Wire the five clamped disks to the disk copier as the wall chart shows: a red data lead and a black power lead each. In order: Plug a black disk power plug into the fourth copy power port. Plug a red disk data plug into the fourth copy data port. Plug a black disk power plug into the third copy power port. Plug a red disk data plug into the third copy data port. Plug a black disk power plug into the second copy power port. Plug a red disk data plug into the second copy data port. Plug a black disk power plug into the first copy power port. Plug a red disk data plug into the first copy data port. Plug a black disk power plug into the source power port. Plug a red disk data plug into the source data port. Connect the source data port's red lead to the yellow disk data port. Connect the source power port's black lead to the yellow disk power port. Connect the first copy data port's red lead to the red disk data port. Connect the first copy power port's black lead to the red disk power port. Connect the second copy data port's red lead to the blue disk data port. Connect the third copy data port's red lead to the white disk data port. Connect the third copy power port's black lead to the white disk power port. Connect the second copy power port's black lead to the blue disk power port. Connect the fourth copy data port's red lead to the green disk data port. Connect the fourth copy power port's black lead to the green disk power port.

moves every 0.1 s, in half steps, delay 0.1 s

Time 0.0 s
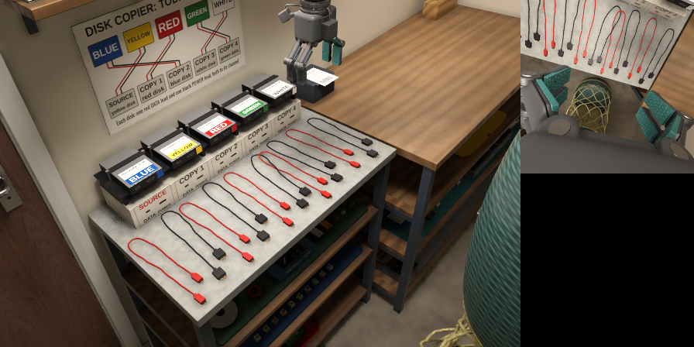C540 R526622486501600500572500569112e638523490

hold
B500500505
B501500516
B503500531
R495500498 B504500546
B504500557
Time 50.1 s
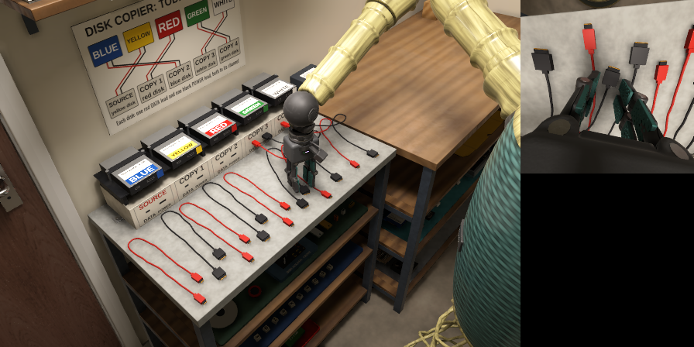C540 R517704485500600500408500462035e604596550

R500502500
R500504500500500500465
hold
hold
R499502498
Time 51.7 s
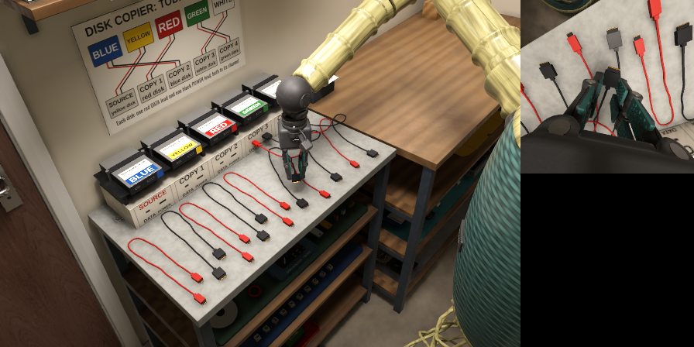C540 R511692487500600500401500511023e604590549

R457478517500594500500e478478487
R455486518500596500500e473480487
R454490518500598500500e471482486
R454496520500600500500e468482485
R455500522500600500500e468484485
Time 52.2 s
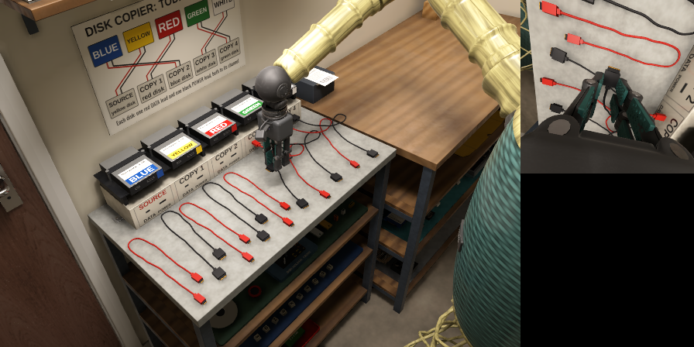C540 R498689493500600500451500587023e596585545

R457504521498598501500e468486485
R458508523501598502500e468488485
R458510523500594500500e465492484
R458512525500590500500e465494484
R461514526500582500500
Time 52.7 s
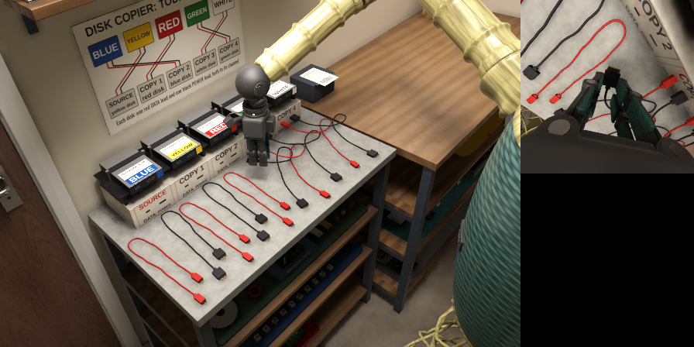C540 R486691499501600500539500592023e587582540

R465516525501572502500
R470516521501548502500
R475514519501524502500e483510496
R483512516
R489510511500502500500
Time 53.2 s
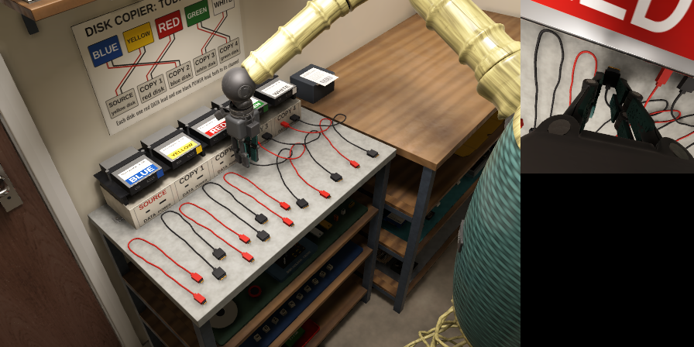C540 R479695505500600500572500570023e580583538

R492504507
R495502504
R498502501
hold
hold
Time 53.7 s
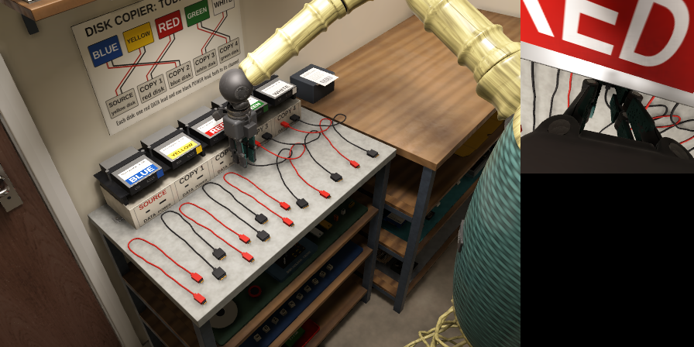C540 R477696507500600500572500570023e579583537

hold
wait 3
R496500501501502497500
R493500505505502496500
R492500507
R492500507
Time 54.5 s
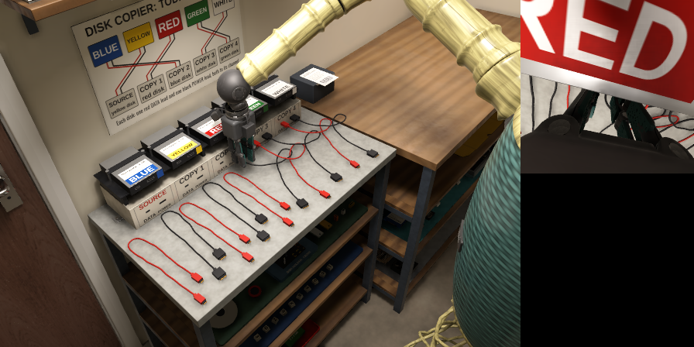C540 R476696508502600502572497569023e577583536

R494500507
R492500507
R487500511
R486500514
R488500513
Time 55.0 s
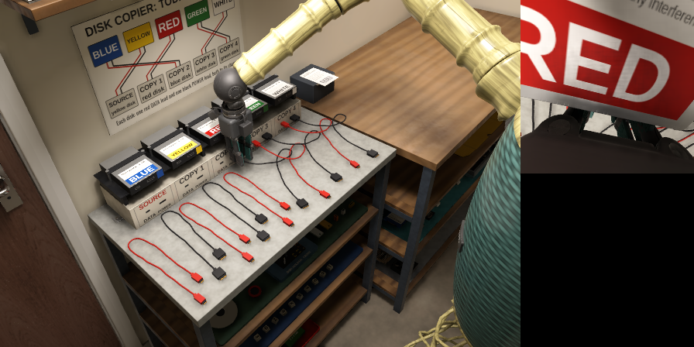C540 R474696509503600502572497569023e576583536

R492500507
R497500503503500501500
R500500500e503502503
R501500497e504504505
Re501502502
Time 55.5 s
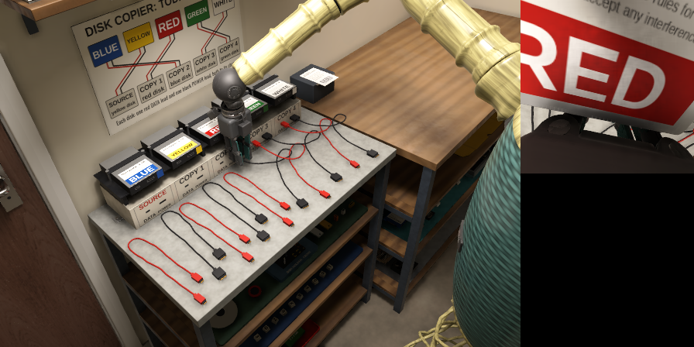C540 R474696509502600503572497569023e576584536

hold
hold
R502500499500500500510
hold
hold
hold
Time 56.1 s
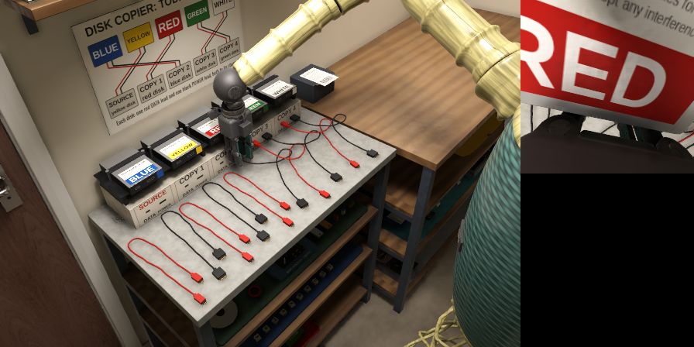C540 R475696509502600503572497569033e576584536

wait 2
R499496498
R499492498
R502482495
R507472491500500500497
R513466484
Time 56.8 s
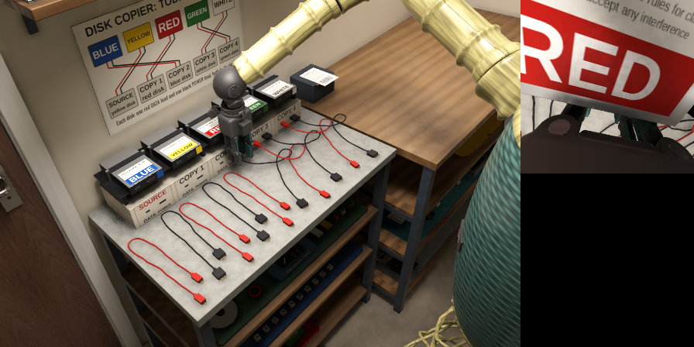C540 R475694509502600503572497569033e578582536

R519466477500494500500
R523470471500466500500e524492507
R525476466500436500500e527502513
R528484463500420500500e525504514
R529488460500414500500e522506513
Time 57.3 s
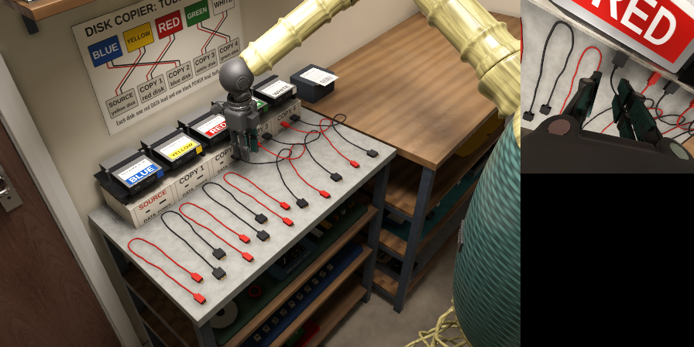C540 R481686502501600503545497589030e584579538

R529492458499410498500e518512512
R527494459499404498500e518512512
R527498459499402498500e516514513
R526500457500400500500e513516512
R528504457500398500500e511516511
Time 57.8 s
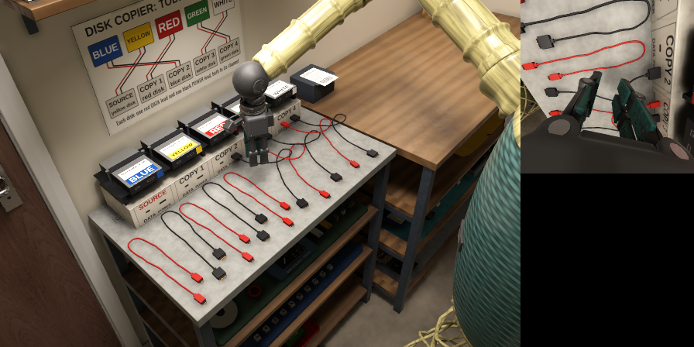C540 R489685490499600502457498590030e589583541

R526506457499398498500e506516509
R526510457499400498500e500516506
R524512458499400498500e501516508
R525514460500402500500e498516505
R523516461500406500500e495516504
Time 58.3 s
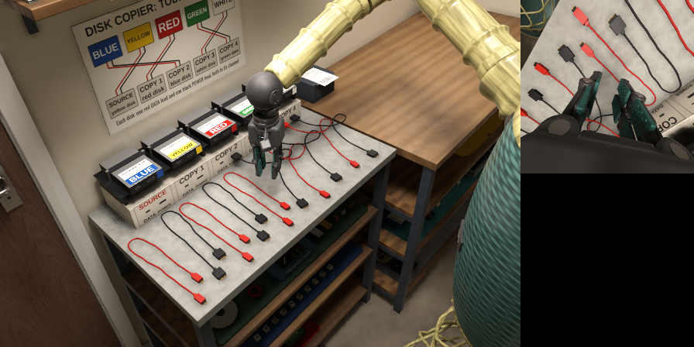C540 R496687479499600501401499515030e589587543

R521520461500412500500e490516502
R518524465502420499500e487516501
R515526473501432497500e485516500
R512524480499446498500e487514499
R506520487500468500500e492510501
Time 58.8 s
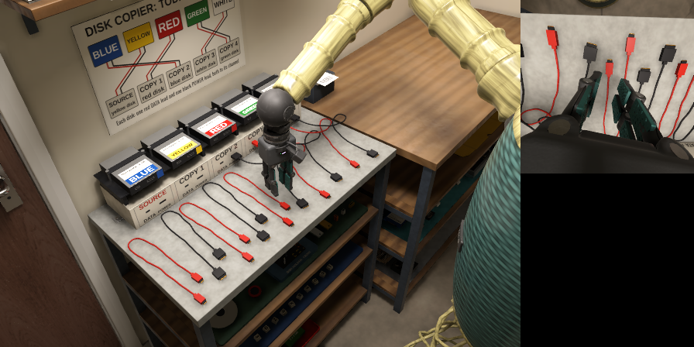C540 R501693470500600500418500443030e585591543

R503518492500488500500
R501512497
R500508500
hold
hold
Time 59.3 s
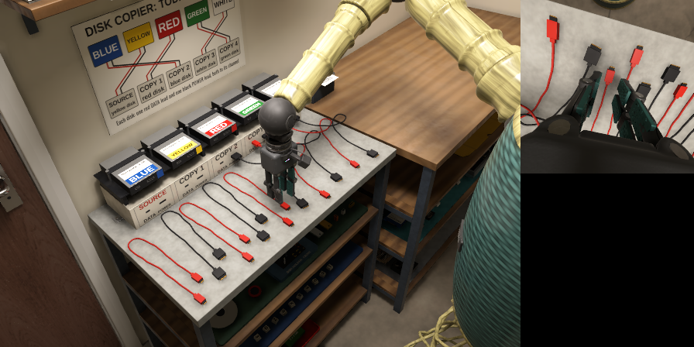C540 R502697469500600500424500435030e584593543

R499500498
hold
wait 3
R497512503500496500496
R493524505500494500500
R495528504
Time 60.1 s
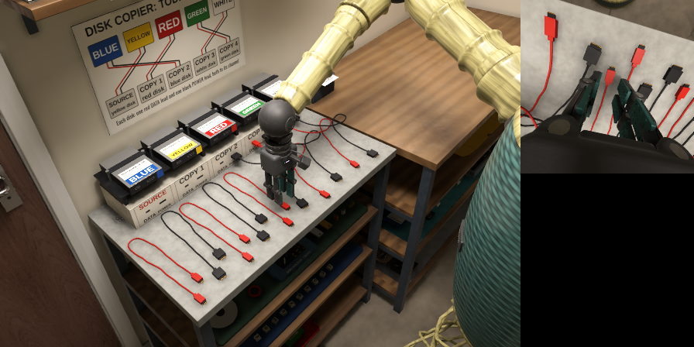C540 R501700470500600500425500433026e583594543

R500526500
R502518499
R500512500
R500508500
hold
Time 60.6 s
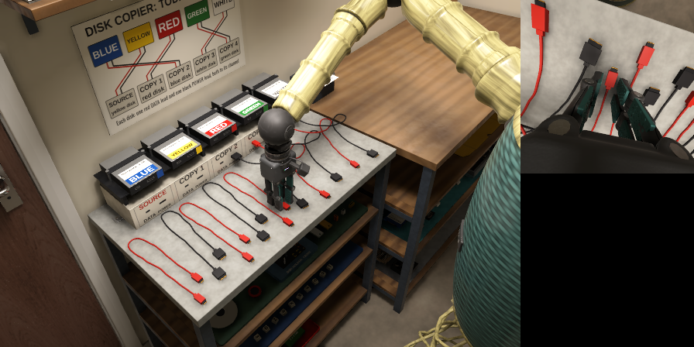C540 R501705470500600500425500433026e581595543

hold
R499498498500500500474
hold
hold
hold
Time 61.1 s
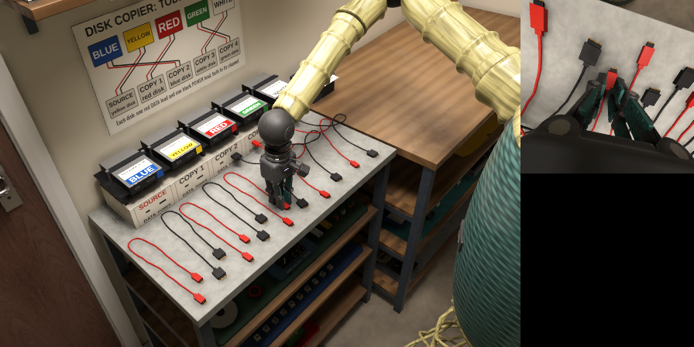C540 R501705470500600500425500433014e581595543

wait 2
R500498500
R500494500
R500484500e508500503
R498472501500502500500
R495464504500522500500
R490460506500544500500
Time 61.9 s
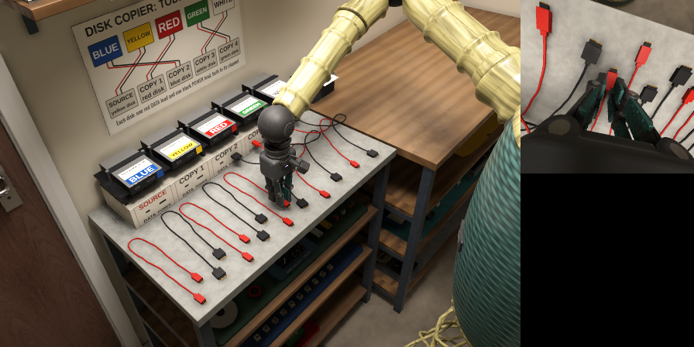C540 R501701470500600500424500436014e583593543

R483462511500564500500e508484499
R478464515500578500500e506484498
R476472520499588498500e500480494
R471476524499592498500e494480490
R469482525500596500500e494480490
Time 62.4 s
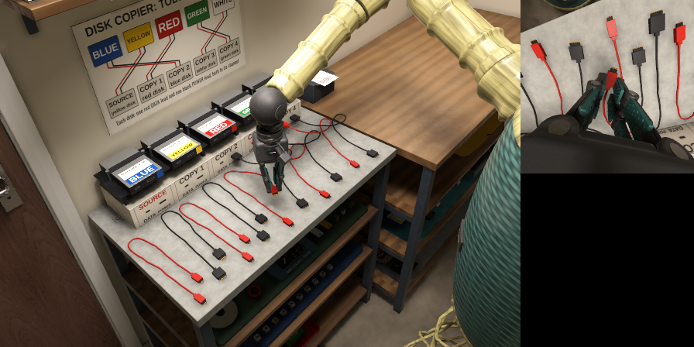C540 R495691475500600500400500501014e584588541

R467486526500600500500e492482490
R466492529500602500500e490486491
R466496529500602500500e487484488
R466502529500602500500e484484487
R466504529500602500500e481486486
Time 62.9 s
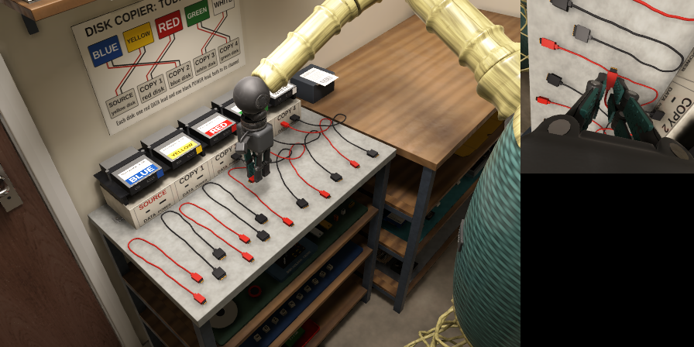C540 R486689482500600500445500583014e581584538

R468506528500600500500e481488486
R468508528500598500500e481488486
R468510528500594500500e479490485
R470514527500588500500e479492485
R470516527501582502500e480494487
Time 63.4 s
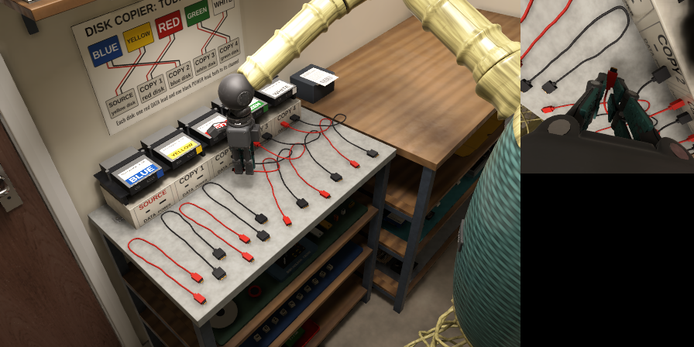C540 R477691490500600500535500594014e575581534

R474516526501570502500e480496487
R477514522500544500500e482504492
R480514519500518500500e486510497
R486512514
R491508510
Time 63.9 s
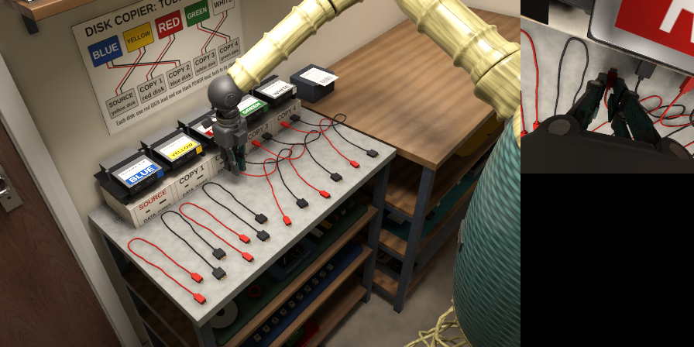C540 R470696497500600500571500570014e570582532

R493504505
R494502502500502500500
hold
hold
R500500500
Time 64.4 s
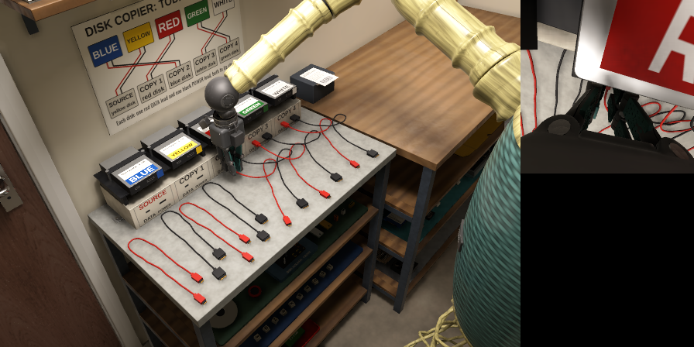C540 R469697498500600500572500569014e569583532

hold
hold
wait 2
R498500501
R494500502500502500500
R493500505
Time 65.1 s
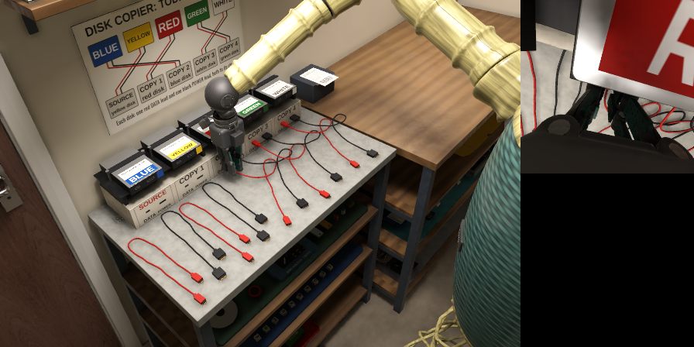C540 R468697499500600500572500569014e569583532

R492500507
R492498507
R490498508
R487500511
R488500513
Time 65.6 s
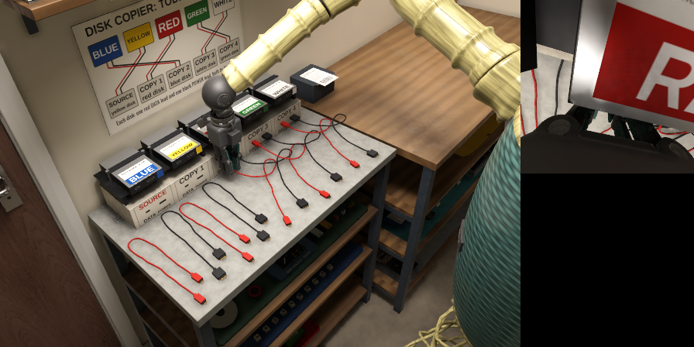C540 R467697500501600499572500569014e568584531

R486500514
hold
R497500503
R502500499
R501500497
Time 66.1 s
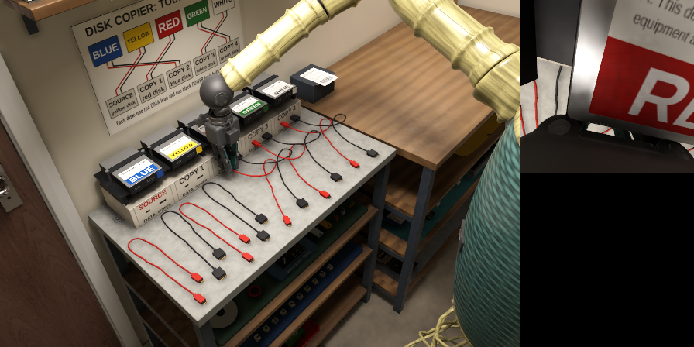C540 R466697501500600500572500569014e568584531

R501500497
hold
hold
R501500497500500500510
hold
hold
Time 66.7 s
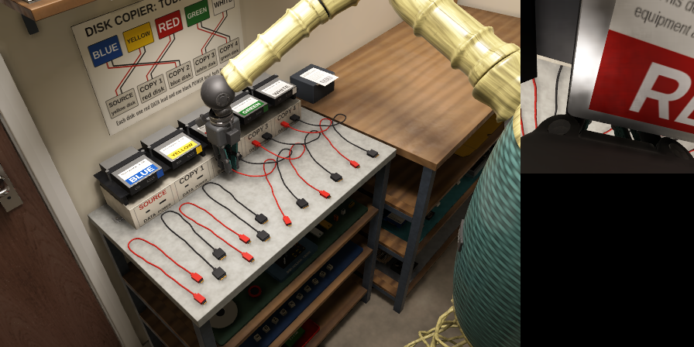C540 R466697501500600500572500569020e568583531

hold
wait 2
R500496500
R502492499e506502504
R503482497e509500505
R505474491500500500515
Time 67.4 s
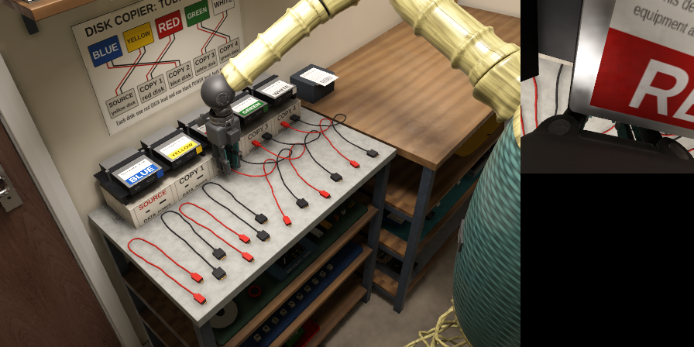C540 R466696501500600500573500569024e569583532

R511466485
R518466476500492500500
R520468470500466500500
R523476467500438500500e516500509
R522482463502420499500e516508513
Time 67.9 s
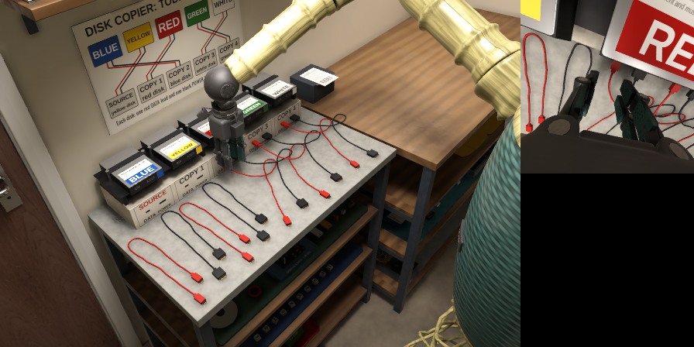C540 R470687495499600500559500581039e574579533

R523488461502414499500e511510511
R522492457500408500500e508512510
R523494454500404500500e506514509
R521498455500402500500e503514507
R520502458500400500500e498516505
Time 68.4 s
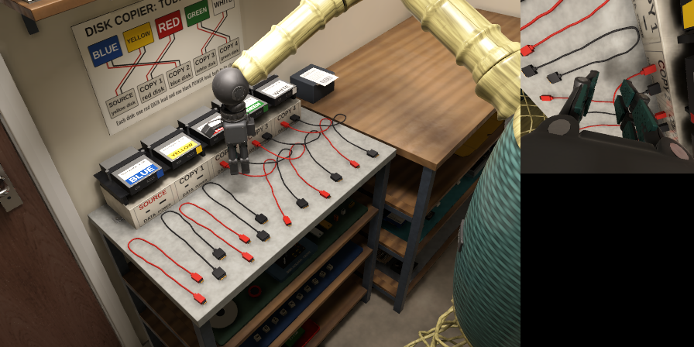C540 R477685484499600500475500597039e576582535

R519502456502398499500e496518506
R516504455502398499500e493518505
R516508455500398500500e490518502
R516510455500400500500e489516500
R516514455500402500500e487518499
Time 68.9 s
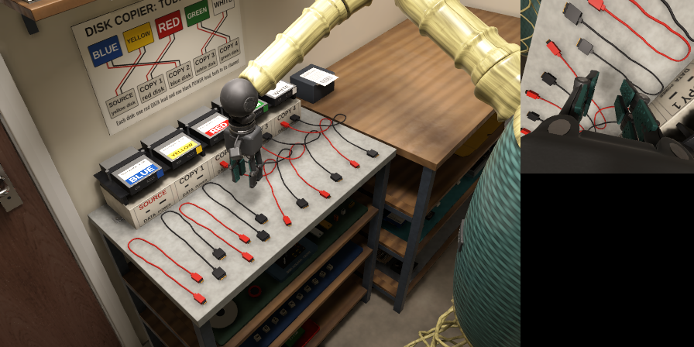C540 R482686472500600500406500533039e574587536

R513516458500406500500e485520500
R512520461500412500500e485520500
R511524463500420500500e481518497
R508526471500432500500e483518496
R505524479500448500500e487518499
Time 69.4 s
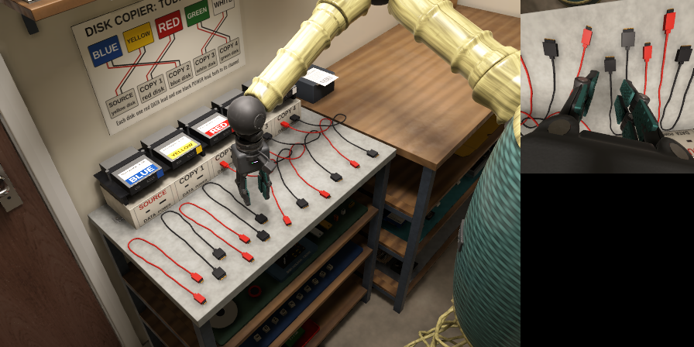C540 R485692461500600500412500452039e569592535

R504522488500470500500
R502516493500486500500
R500512496
R499506498
R500502500
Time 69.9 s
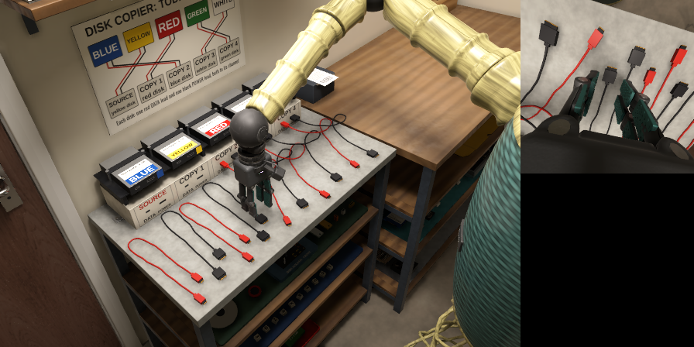C540 R486697458501600500425501434039e567594535

R500502500
hold
hold
hold
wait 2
R497512503500500500496
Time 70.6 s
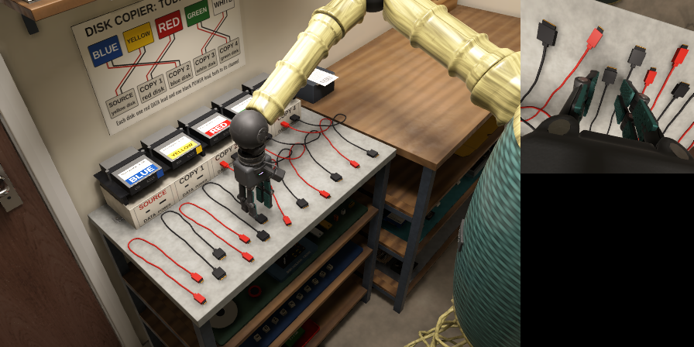C540 R486697459500600500424500435039e567594535

R494524507
R496530506
R499528503
R501520497e497516503
R501514497
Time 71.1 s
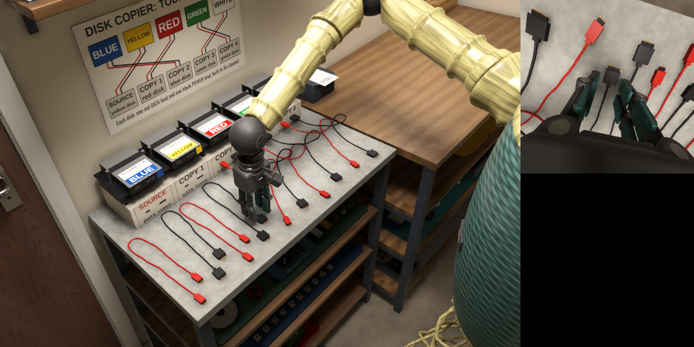C540 R485704460501600500424501435035e565598535

hold
R500502500
R499500498501500502465
hold
hold
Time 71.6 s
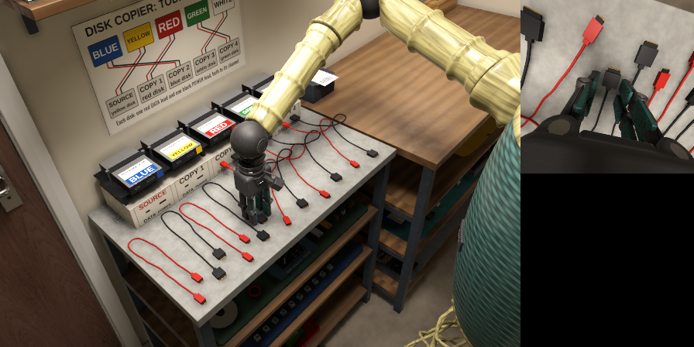C540 R485705459500600500424500435024e565599535

hold
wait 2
R500498500
R500494500
R500484500
R498474501500504500500
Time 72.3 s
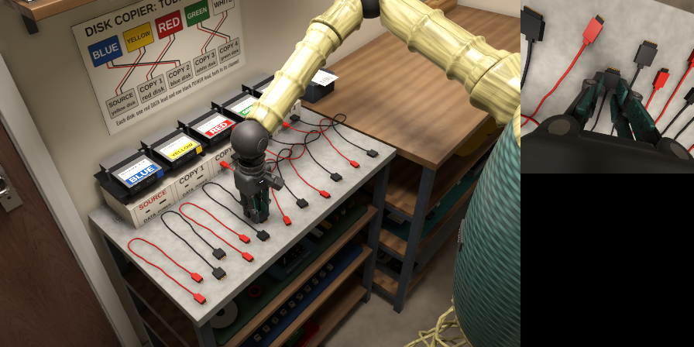C540 R485704460500600500424500435023e565598535

R494466502500522500500
R491462506499542498500e508482499
R488462507499562498500e506484498
R483464511499578498500e504474494
R475468514500588500500e501472491
